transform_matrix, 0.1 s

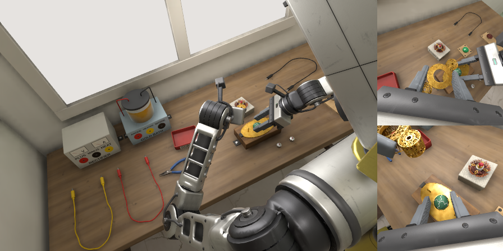R 400 -78 62, 45 49 -75, 74 -67 0, 44. L 430 10 154, 43 -55 -72, -79 -61 0, 51. Base. Camera 4 308 737, 61 -20 -77, -49 -86 -16
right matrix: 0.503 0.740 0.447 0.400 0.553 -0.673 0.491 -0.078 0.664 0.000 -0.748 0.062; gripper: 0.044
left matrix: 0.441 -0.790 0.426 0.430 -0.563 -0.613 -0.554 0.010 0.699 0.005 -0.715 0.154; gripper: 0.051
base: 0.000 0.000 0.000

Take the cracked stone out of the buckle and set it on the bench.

right matrix: 0.503 0.739 0.447 0.400 0.553 -0.673 0.491 -0.078 0.664 0.000 -0.748 0.060
left gripper: 0.041
